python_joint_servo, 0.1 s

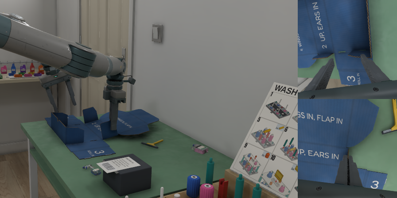R joints 68 18 -83 64 72 -82 50, 706 -124 814, -3 0 -100, -7 -100 0, 2. L joints 78 33 -105 113 54 -72 -5, 583 120 858, 30 -3 -95, -95 7 -30, 77. Torso joints 776. Base. Camera 36 -1428 1298, 53 82 -24, 84 -53 4
right.servo_j([1.189, 0.316, -1.451, 1.122, 1.261, -1.431, 0.876])
right.gripper.move(0.002)
left.servo_j([1.364, 0.570, -1.831, 1.973, 0.936, -1.260, -0.082])
left.gripper.move(0.077)
torso.move(0.776)
base.move(0.000, 0.000, 0.000)

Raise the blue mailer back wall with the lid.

right.servo_j([1.170, 0.429, -1.489, 1.440, 1.049, -1.354, 1.119])
right.gripper.move(0.000)
left.servo_j([1.357, 0.568, -1.835, 1.971, 0.919, -1.259, -0.074])
left.gripper.move(0.078)
